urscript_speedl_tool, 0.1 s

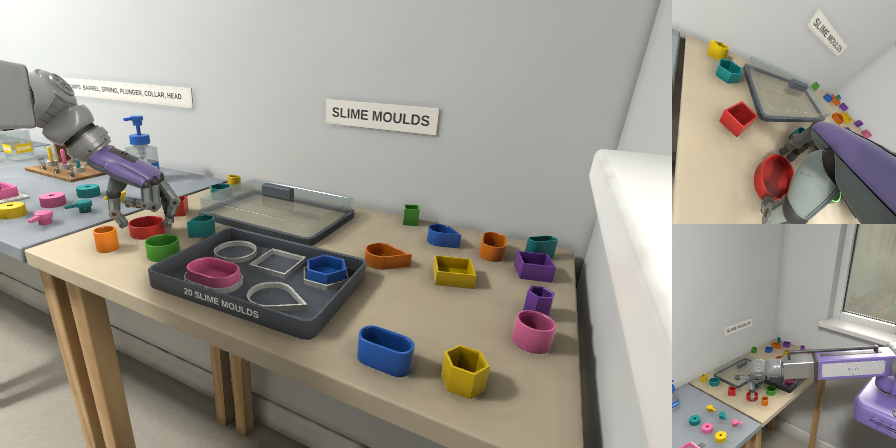R -324 266 661, 0 100 0, 98 0 22, 59, tips 15 11 122, 23 85 123, 6 84 123, -9 31 78, -19 32 70. Base. Camera 293, 1 37 93, 100 -3 0

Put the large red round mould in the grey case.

speedl(in_tool([0.000, 0.000, 0.000, 0.00, 0.00, 0.00]), a=5)
rq_move(103)
set_thumb([0.000, 0.000, 0.000])
set_index([0.000, 0.000, 0.000])
set_middle([0.000, -0.015, -0.001])
set_ring([0.000, 0.000, 0.000])
set_little([0.000, 0.000, 0.000])
set_base([0.000, 0.000, 0.00])
